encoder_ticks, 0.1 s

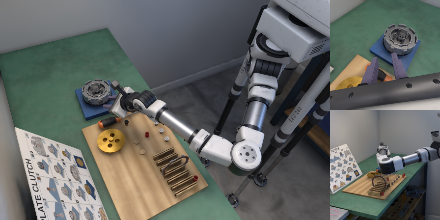R joints -47 78 91 114 105 40 -24, 759 -247 141, 35 -72 -60, -76 -59 27, 30. Torso joints 672. Base. Camera 932 410 933, -35 -52 -78, -87 49 7
1518,2939,3088,3343,3246,2504,1770,30,672,0,0,2048

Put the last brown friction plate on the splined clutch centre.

1407,2908,3068,3370,3054,2512,1922,30,672,0,0,2048
